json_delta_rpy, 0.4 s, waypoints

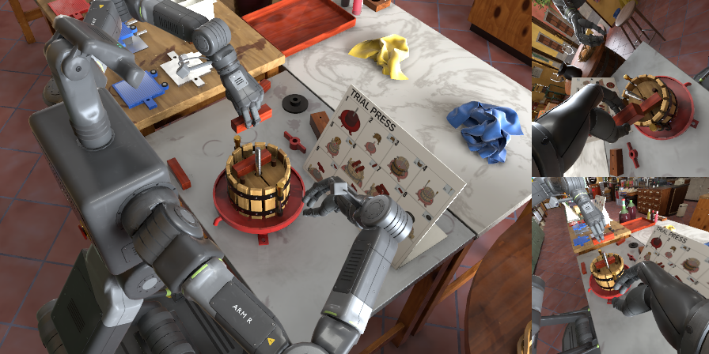R 320 -253 301, -48 47 -74, 71 71 0, 13, tips 15 33 124, 24 61 125, 6 61 126, -10 40 66, -21 39 60. L 373 70 278, 18 2 -98, 0 100 2, 23, tips 15 -27 124, 24 -65 125, 7 -65 125, -11 -43 56, -22 -42 51. Base. Camera -122 -719 1185, 36 51 -78, 81 -58 0

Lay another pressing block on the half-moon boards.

{"right": {"position": {"x": 0.0, "y": -0.9, "z": -0.2}, "thumb": {"thumb_x": 0.0, "thumb_y": -0.5, "thumb_z": -0.1}, "index": {"index_x": 0.0, "index_y": 0.1, "index_z": 0.5}, "middle": {"middle_x": 0.0, "middle_y": -0.7, "middle_z": -0.4}, "ring": {"ring_x": -0.1, "ring_y": 0.2, "ring_z": -0.2}, "little": {"little_x": 0.3, "little_y": -0.1, "little_z": 0.1}}, "left": {"position": {"x": -26.3, "y": -89.4, "z": 10.0}, "rotation": {"roll": 0.3, "pitch": 0.0, "yaw": 0.5}, "grip": 0.09, "thumb": {"thumb_x": 1.5, "thumb_y": -14.4, "thumb_z": -3.8}, "index": {"index_x": -1.1, "index_y": 7.9, "index_z": -2.1}, "middle": {"middle_x": -0.4, "middle_y": 6.2, "middle_z": -2.4}, "ring": {"ring_x": -0.2, "ring_y": -0.3, "ring_z": -0.4}, "little": {"little_x": 0.7, "little_y": 0.9, "little_z": 0.9}}, "base": {"forward": 0.1, "left": 0.1, "turn_left": 0.0}}
